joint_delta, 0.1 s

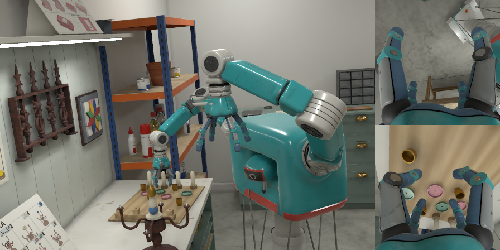R joints 56 114 -83 113 101 -58 72, 290 -564 117, 1 0 -100, 45 -89 0, 70, tips 0 -42 123, 41 0 123, 0 41 123, -42 0 123. L joints 119 72 -72 92 -55 115 -34, 384 274 490, 0 0 -100, 0 -100 0, 126, tips 0 73 123, 73 0 123, 0 -73 123, -73 0 123. Torso joints 451. Base. Camera 891 1271 774, -37 -91 -20, -91 39 -9

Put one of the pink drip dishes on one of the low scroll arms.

R458503459425540559382501t500500500i500500500m500500500r500500500 B500500500
